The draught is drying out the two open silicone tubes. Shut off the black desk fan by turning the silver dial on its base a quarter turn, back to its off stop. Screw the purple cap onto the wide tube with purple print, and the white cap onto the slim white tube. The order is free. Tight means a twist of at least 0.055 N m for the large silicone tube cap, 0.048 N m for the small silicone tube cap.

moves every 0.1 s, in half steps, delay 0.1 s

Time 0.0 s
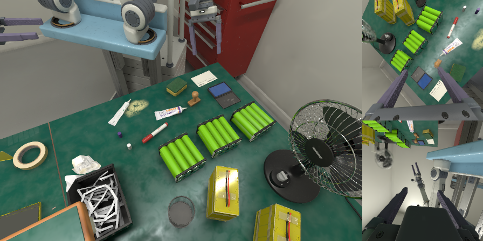C556 R397585389596507526473505596080e356528419 L531609398518590461409531527080e460512441

hold
R506512500487496501500 L517502492498494499500
R516528500470488502500 L543504478498484499500
R529550499450478503500 L573508459496474499500
R539564502435470503500 L593512444492466498500
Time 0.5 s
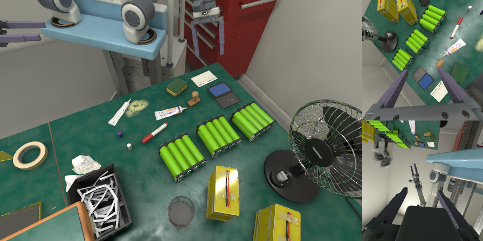C556 R398588389595511529469515594080e357529419 L535610396521590461407531522080e462512440

R541572501425464501500 L605518433490462497500
R539576500421458500500 L606522427489458495497
R537576502420454497500 L604524420487458494500
R535574501423452494500 L599528415483460493491
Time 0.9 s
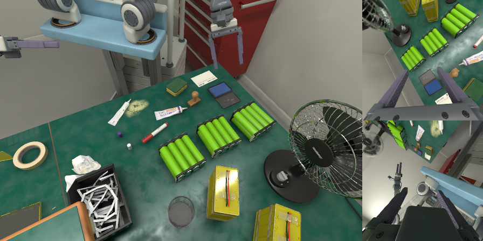C556 R405601389587527541451552570080e362531414 L553613385531587462405533499077e477513434

R535572501424450490500 L594532409481460495500
R532570498426448489493 L589536406479460494492
R530570498429446487500 L582538402479462494500
R530568498431442486488 L574540400477462494492
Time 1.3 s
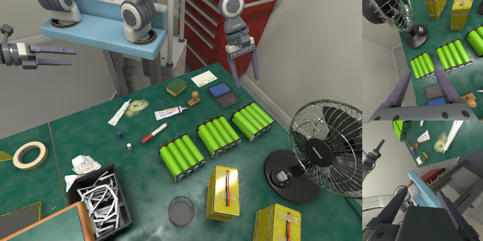C556 R411613389575543550440577523073e369533409 L569619369542582462410533473060e492518424

R530566496434440484500 L567544396475464493500
R528564495436438483496 L561548394472464495491
R527562493439436482500 L554552390472466495500
R527562491441436480495 L548554389469466494492
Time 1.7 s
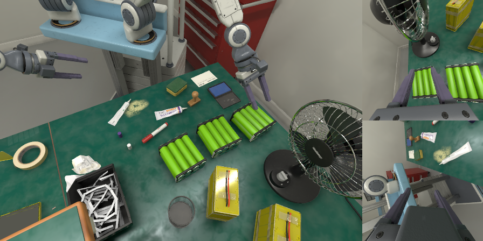C556 R416625388560558555450581470064e376536406 L581627351553576461419530449043e503528411

R530560489444434479500 L540558389466468495500
R530558489444432479495 L532562388466468495495
R532556490446430477500 L525566391464470495500
R532556488448428478496 L518572393464472495500
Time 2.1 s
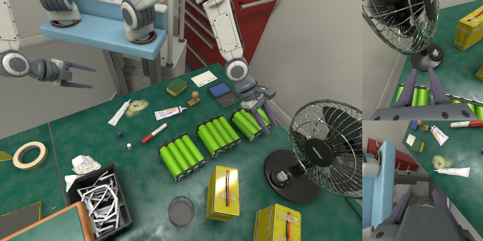C556 R422636387546570554480568429054e384539404 L587638332562567459432520430030e510541396

R533554486452426479500 L512572400464474497500
R535554486454426478495 L510572409468478498500
R537552487456424478500 L509564426474484497500
R539552487456424478500 L513554443480488499500
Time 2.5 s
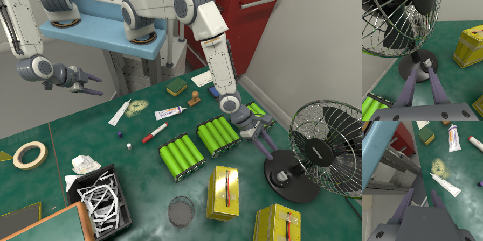C556 R427645384533580550524544413045e392542403 L590651315570557456444506418030e513559383

R540552488458422479500 L514536464
R542552488460422479500 L509518482
R544552491464424480500 L504506493496500499500
R543552493468428481500
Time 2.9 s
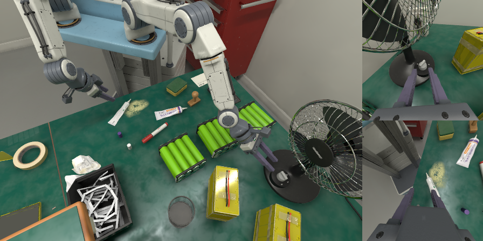C556 R435654382522588542567518428045e400545403 L592657309572554456447500415030e514570378

R538550498473440485500
R531548502478454488500
R521538506485470494500
hold
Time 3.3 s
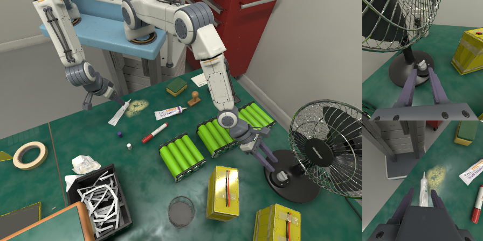C556 R441663382516592534589502454045e407549403 L592657309572553455447500415030e514570378

R504508501
hold
hold
L502500499
L519510491
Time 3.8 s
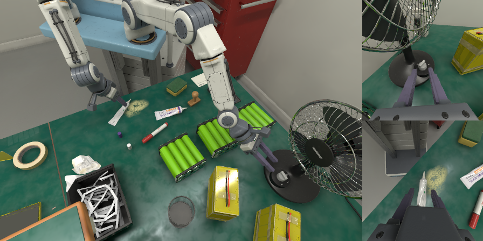C556 R442665382515593533591500458045e409550403 L592657309572553455447500415030e514570378

L538522481502498499500
L547528477
L542528476
L532522482
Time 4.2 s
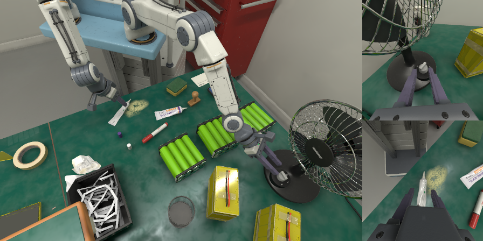C556 R442665382515593533591500458045e409550403 L597660307572553456448501415030e516577377

L521516485
L506508487
L493502488
L487500488
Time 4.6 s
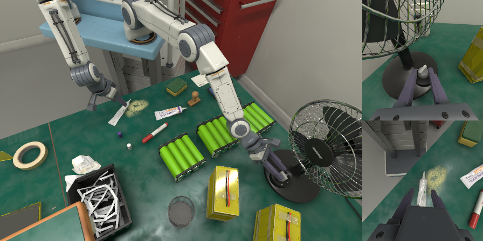C556 R442665382515593533591500458045e409550403 L601663304572553456448501415030e517585377

L487500488
L489500487
L491498487
L494500492
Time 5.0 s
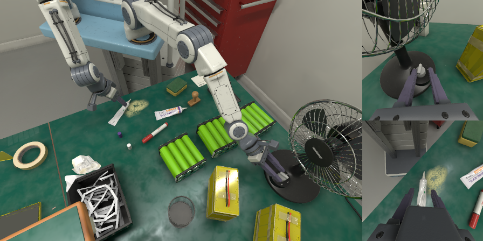C556 R442665382515593533591500458045e409550403 L599663302573553456448501415030e516585376

L494500492
L495500495
L498500493
L497500495
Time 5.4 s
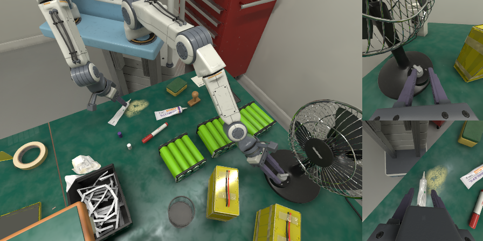C556 R442665382515593533591500458045e409550403 L598663301573553456448501415030e515585375

L497500495
hold
L497500495
hold
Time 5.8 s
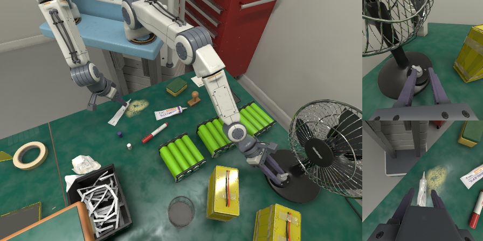C556 R442665382515593533591500458045e409550403 L598663301573553457448501414031e515586375

hold
hold
hold
L483484508
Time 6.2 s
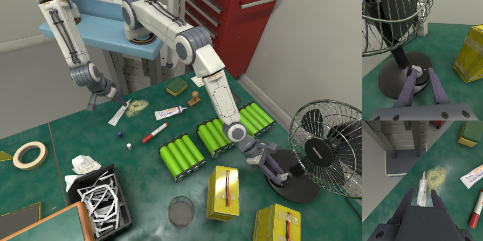C556 R442665382515593533591500458045e409550403 L598663301573553457448501414031e515586375

L466466520
L444438524498504501500
L429418516498508501500
L419404501499512502500
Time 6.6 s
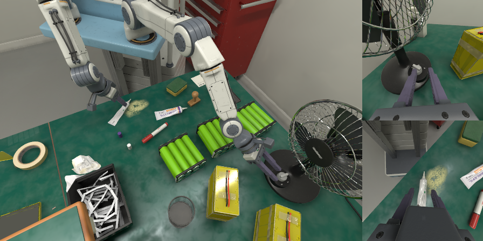C556 R442665382515593533591500458045e409550403 L593658303572553456447501415030e513576375

L413400491499516502500
L407402484499518504500
L399408482501522504500
L393414482502524507500
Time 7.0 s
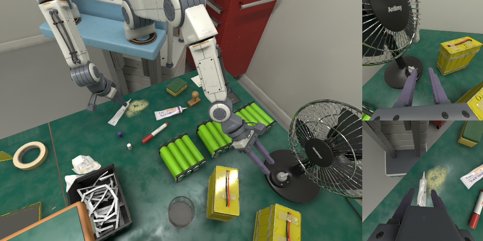C556 R442665382515593533591500458045e409550403 L578641302568553449440499420030e505557379

L386422484502526507500
L381432487504528507500
L376442490506530508500
L369454494508532508500
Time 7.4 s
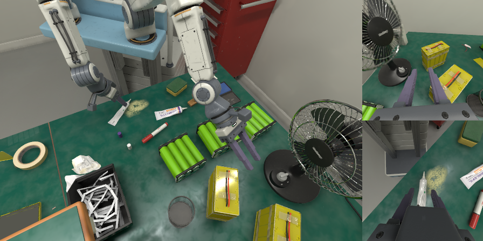C556 R442665382515593533591500458045e409550403 L559627299557556440429498430030e496542384

L364464499512532509500
L362478505514534510500
L359488508518536511500
L360502514520536510500
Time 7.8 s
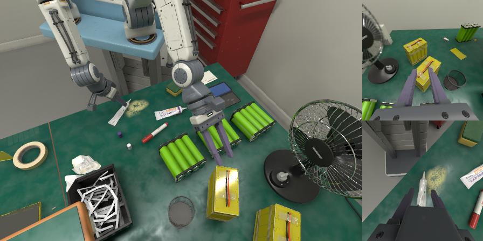C556 R442665382515593533591500458045e409550403 L536620299542562434417498445030e486532391

L363512517522536510500
L388518518521532508500
L415518517517526507500
L432516513513520506500
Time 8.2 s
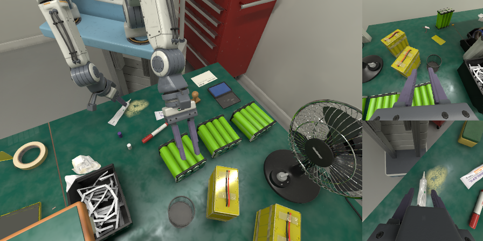C556 R442665382515593533591500458045e409550403 L512622302525572435407499463030e479527395

L438516515514516504500
L431524519517520505500
L412536528526526505500
L392550540534532505500
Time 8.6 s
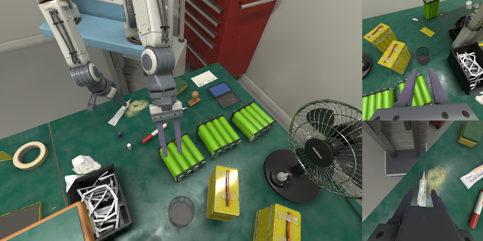C556 R442665382515593533591500458045e409550403 L501625304515578439403499475030e477526395

L386560548539536502500
L388568555539538500503
L393574561541540501500
L400580566544540499500
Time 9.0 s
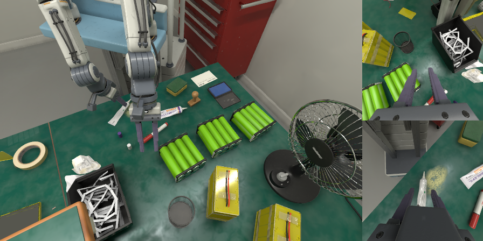C556 R442665382515593533591500458045e409550403 L482635312503589455400501495033e472527393

L409584571547540496500
L419584572547538494500
L432584569543536493500
L449578561537530493500
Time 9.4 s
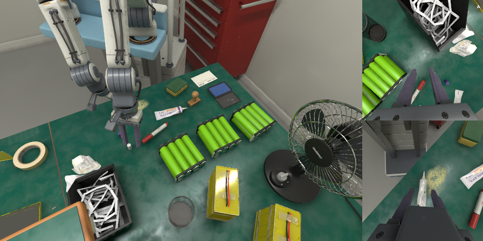C556 R442665382515593533591500458045e409550403 L465649324497598481402501519033e466532385

L465570547526524495500
L480552530516514496500
L490530514507508498500
L497512505
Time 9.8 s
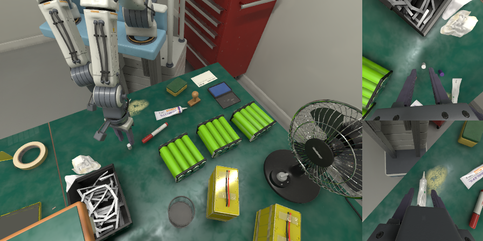C556 R442665382515593533591500458045e409550403 L458662333500600499406500534033e461540378

hold
hold
hold
hold
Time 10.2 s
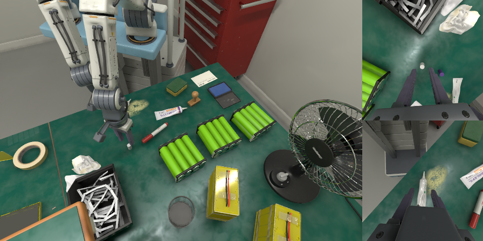C556 R442665382515593533591500458045e409550403 L458663333500600500406500535033e460541377

hold
hold
hold
hold
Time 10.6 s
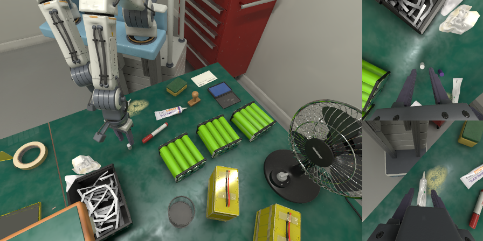C556 R442665382515593533591500458045e409550403 L458663333500600500406500535033e460541377

R506522508 L502522501
R510542515501500498497 L504542501500498500496
R511556520 L504554501
R509552519501500498495 L502550501500500500495
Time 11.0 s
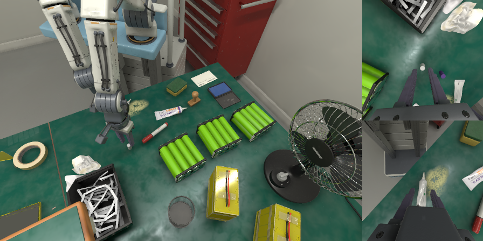C556 R443669384516593533591500458042e410552403 L458668333500600500406500535029e460543375

R506542516 L500540500
R505530512500500500495 L500530500500500500495
R502516507
R501508502500500500495 L500508500500500500495
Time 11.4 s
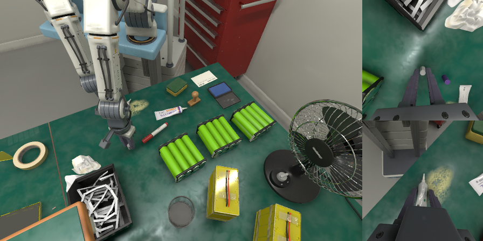C556 R444676386516593533591500458032e413557401 L458675333500600500406500535019e460548372

L500502500
R500502500500500500495 L500500500500500500495
hold
R500498500 L500496500
R500480500 L500478500
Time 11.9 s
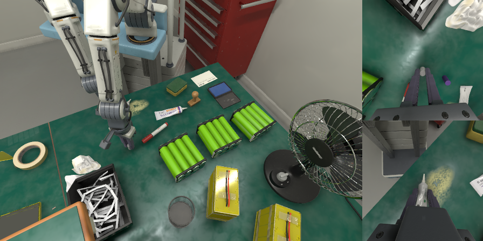C556 R444677386516593533591500458026e413557401 L458675333500600500406500535014e460548371

R501458498500502500495 L500454500500498500500
R507430487505510497500 L506426508501492502500
R514414471512520495504 L512406516505482505500
R520412447522534489500 L524398535513464514500
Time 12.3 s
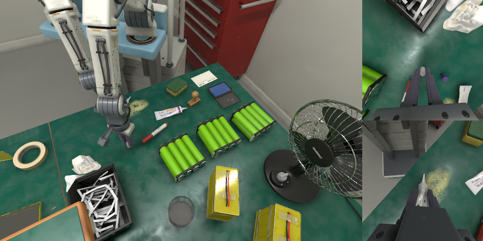C556 R444671386517593534590500456026e412553403 L458668334500600500406500533014e461544375

R524418432529546485500 L528398551519446522500
R523428419534550480500 L525404562523432531500
R520436416535550478500 L516410564521428537500
R514442417533546476500 L505416557520428541500
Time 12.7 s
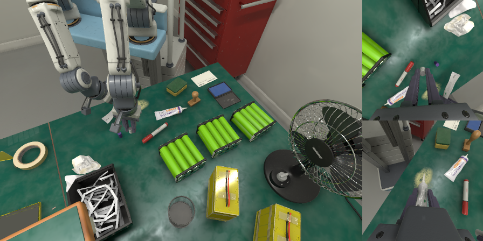C556 R448656375533585541577501436026e405553399 L463651341487599507401487505014e468533385

R507446419534542474500 L498420547518430542500
R498452423534538472500 L491424533515434543500
R488456427534534472500 L486426521512438542500
R481462431532530471500 L483430510507444543500
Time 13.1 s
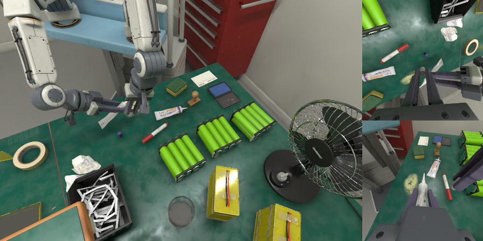C556 R450647361556569546558507419026e397563391 L463637350460592506414465462014e476526396

R477466438531526471500 L483434502504448540500
R474474450528522472500 L483446493502454538500
R473478460525518476500 L482458489500460531500
R480482474520514480500 L478478488500470525500
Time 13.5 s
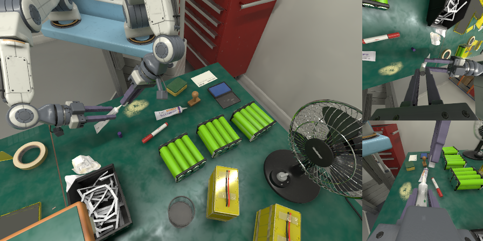C556 R446641350573550546546514412026e389576385 L460625351439579493442449436014e479522403

R488484482514510485500 L476496489500480516500
L481504493
R499496496503502495500 L490504497
R500498500
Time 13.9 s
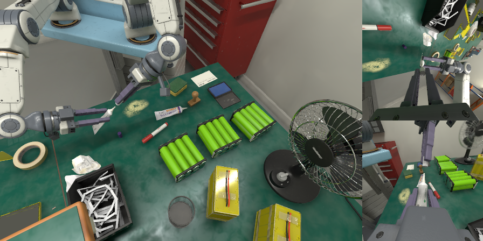C556 R444638346581538545542518411026e385582383 L456623349432571483458443429014e480522404

hold
hold
L496506499500500500506
L492514498
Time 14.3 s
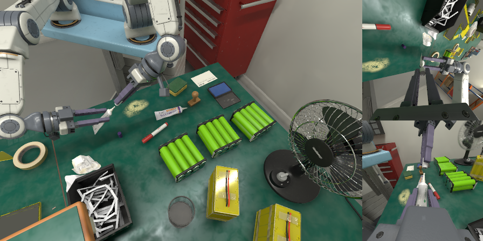C556 R444638346581536545542518411026e384583383 L456623349432571483458443429014e480522404

L488518497
L486518496
L486516496501500498500
L486514496
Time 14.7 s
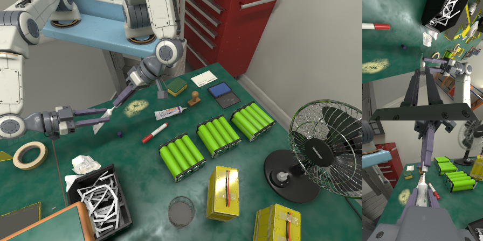C556 R444638346581537545542518411026e385583383 L454626348432571483458443429014e480523402

L486514498
L484516498
L485516496
L486514496
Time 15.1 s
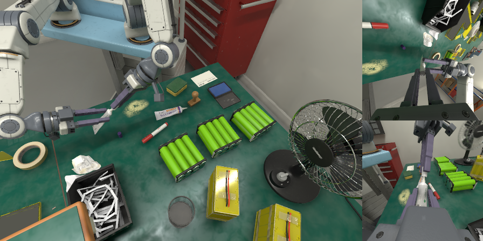C556 R444638346581537545542518411026e385583383 L452628348432572483458444429014e479524400

L490508497
L494506498494504498500
L496504499469532492500
L498502499440564486500
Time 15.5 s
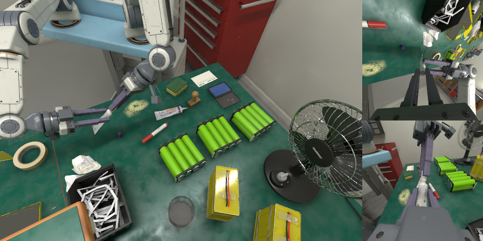C556 R443638346581537545541518411026e384583383 L450630347432572483457443429015e479524398

L498502499418588480500
L498502499409598478500
L498502499407600475500
L498502499407600475500
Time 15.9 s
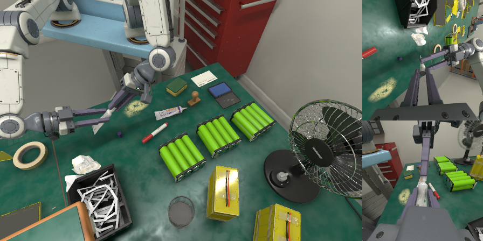C556 R443638346581537545541518411026e384583383 L450630347432571483431430482014e479525398

L500502500407598477500
L500502500407600477500
L500502500407600477500
R500498500 L498502499405600475500
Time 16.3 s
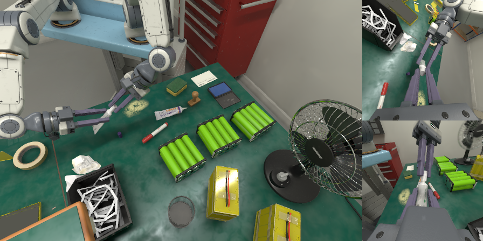C556 R443638346581537545541518411026e384583383 L450630347432571483435452559014e479525398

L498502499405598477500
L498502499407598477500
L498502499407600475500
L500502500407600475500
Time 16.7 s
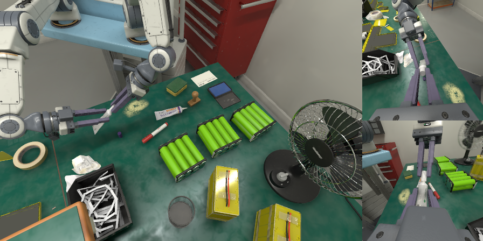C556 R443638346581537545542518411026e384583383 L450630347432571483481505598014e479525398

L498502499405600475500
L500502500405600477500
L498502499405598477500
L498502499407598477500
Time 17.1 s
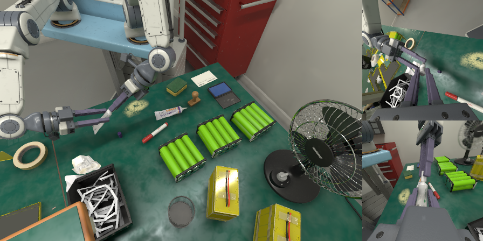C556 R443638346581537545542518411026e384583383 L450630347432571483540555573014e479525398

L498502499407598475500
L498502499405600475500
L500502500405600475500
L500502500405600477500
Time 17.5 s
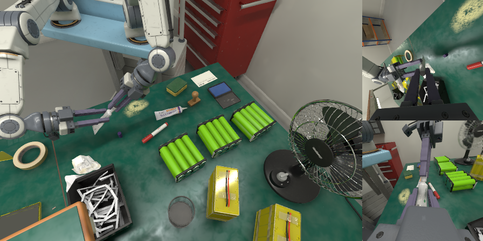C556 R443638346581537545542518411026e384583383 L450630347432572484572569502014e479525398

L500502500407598477500
L498502499407598477500
L498502499407598477500
L498502501405598477500
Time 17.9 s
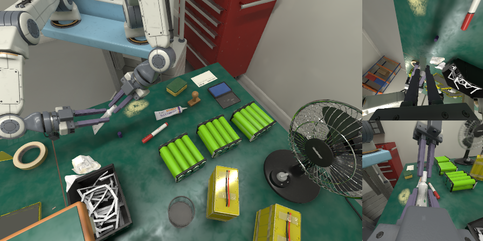C556 R443638346581537545541518411026e384583383 L450630347432571484558539428014e479525398

L498502501405600477500
L498502501411594476500
L498502499438566484500
L498502499467534491510
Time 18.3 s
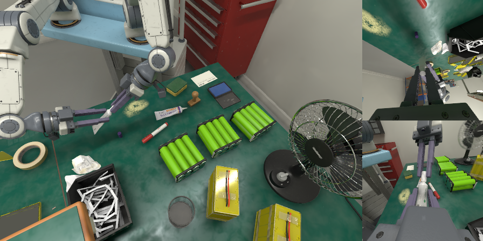C556 R443638346581537545542518411026e384583383 L450630347432572483507484402014e479525398

L500502500488512497509
hold
hold
hold
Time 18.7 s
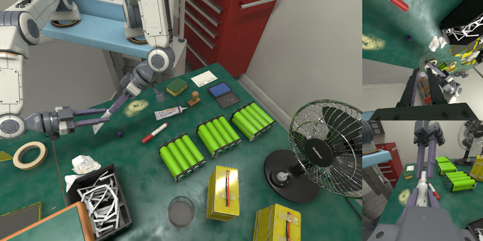C556 R443638346581536545542518411026e384583383 L450631347432572483491470405023e479525398

hold
R500500500500500500492 L500500500531468508500
L500500500562436516500
L500500500584412520500
L500500500589404522500
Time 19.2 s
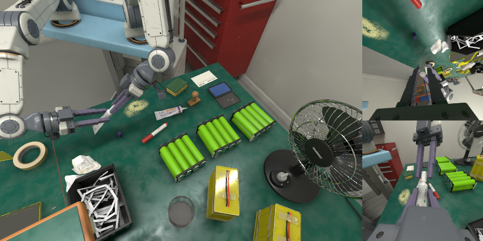C556 R443638346581536545542518411025e384583383 L450631347432572484515491401023e479525398

L500498500591402522500
L500500500593402523500
L500500500593402523500
L500500500593402523500
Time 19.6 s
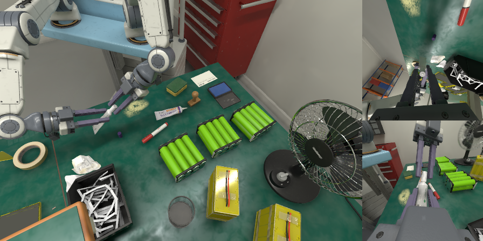C556 R443638346581536545542518411025e384583383 L450631347432572483563544436023e479525398

L500500500591402522500
L500500500591402524500
L500500500593402525500
L499500502593402525500
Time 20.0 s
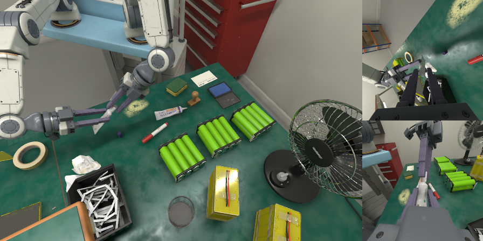C556 R443638346581536545542518411025e384583383 L450631347432572483571570511023e479525398

L500500500593402523500
L500500500593402523500
L500498500591402522500
L500498500591402522500
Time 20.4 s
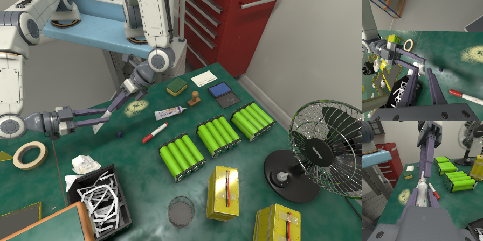C556 R443638346581536545542518411025e384583383 L450631347432572483534551579023e479525398

L499500502591402522500
L499500502593402525500
L500500500593402525500
L500500500587408523500
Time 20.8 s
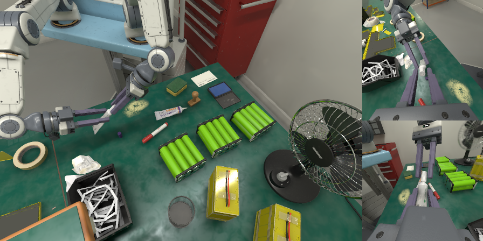C556 R443638346581536545542518411025e384583383 L449631347432572483476500597023e479525398

L500500500562436514500
hold
L500500500510488503500
hold
